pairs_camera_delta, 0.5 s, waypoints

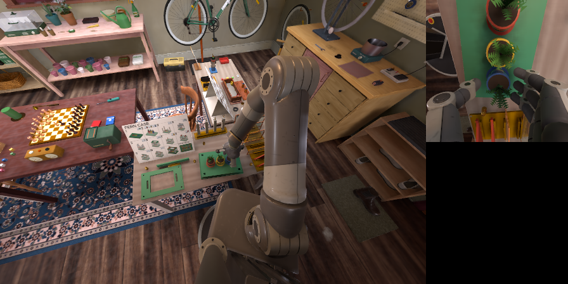R 116 106 948, 0 50 87, -14 -86 49, 68, tips 0 -46 176, 30 42 178, 0 46 178, -30 42 178. Base. Head 16 58. Camera 946, 0 -52 -85

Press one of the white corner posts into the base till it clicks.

position x=+0 y=-9 z=-14 rotation rx=-0.1 ry=+0.0 rz=+0.0 grip=-1 thumb thumb_x=+0 thumb_y=-1 thumb_z=+0 index index_x=+0 index_y=+1 index_z=+0 middle middle_x=+0 middle_y=-1 middle_z=+0 ring ring_x=+0 ring_y=+1 ring_z=+0 | base forward=+0 left=+0 turn_left=+0.0 | head pan=-0.1 tilt=+0.0
